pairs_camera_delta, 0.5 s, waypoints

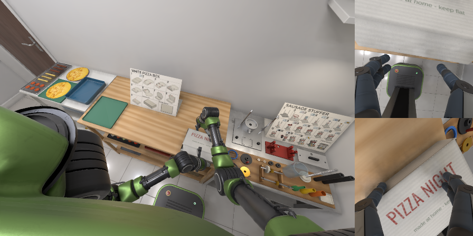R 188 116 915, 22 75 62, 63 38 -68, 117, tips 0 -68 145, 12 67 147, -12 67 146. L 125 264 802, 12 22 97, 96 21 -17, 97, tips 0 58 146, 12 -57 147, -12 -56 147. Base. Camera 1737, 0 -55 -84

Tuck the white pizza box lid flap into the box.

R: position x=+0 y=+0 z=+0 rotation rx=+0.1 ry=-0.1 rz=+0.0 grip=-1 thumb thumb_x=+0 thumb_y=-1 thumb_z=+0 index index_x=+0 index_y=+0 index_z=+0 middle middle_x=+0 middle_y=-1 middle_z=+0 | L: position x=+13 y=-25 z=+26 rotation rx=-5.2 ry=-1.7 rz=+0.9 grip=-1 thumb thumb_x=+0 thumb_y=+0 thumb_z=+0 index index_x=+0 index_y=+1 index_z=+0 middle middle_x=+0 middle_y=+0 middle_z=+0 | base forward=+0 left=+0 turn_left=+0.0
